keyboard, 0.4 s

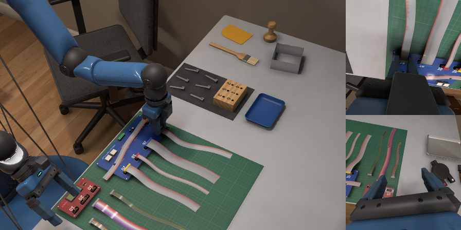R -310 1009 613, 63 71 -33, -26 -20 -94, 94. L -84 1111 959, 0 100 0, -52 0 -85, 24. Camera 1946, -3 74 67, 100 4 0

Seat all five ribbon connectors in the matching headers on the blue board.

L> r2 z12
